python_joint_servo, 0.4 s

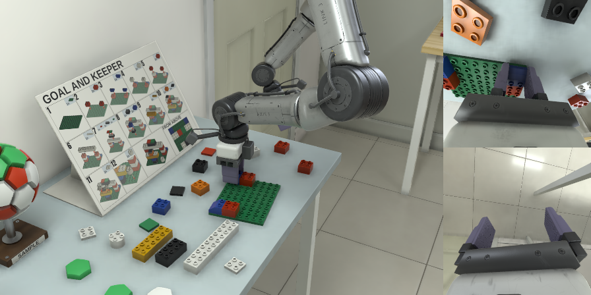R joints -47 1 3 86 25 -66 1, -101 -193 683, -37 36 -85, 37 90 22, 94. L joints -13 40 -51 111 14 -71 25, 163 218 775, -1 0 -100, -50 -86 0, 31. Torso joints 522. Base. Camera 393 1302 1492, -16 -85 -50, -98 19 -1
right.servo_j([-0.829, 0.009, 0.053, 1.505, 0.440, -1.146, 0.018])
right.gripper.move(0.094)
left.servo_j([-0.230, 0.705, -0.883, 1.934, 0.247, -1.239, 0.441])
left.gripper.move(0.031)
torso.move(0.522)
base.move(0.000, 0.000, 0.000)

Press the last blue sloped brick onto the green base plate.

right.servo_j([-0.832, 0.009, 0.053, 1.511, 0.439, -1.148, 0.020])
left.servo_j([-0.235, 0.710, -0.881, 1.939, 0.239, -1.232, 0.444])
left.gripper.move(0.042)
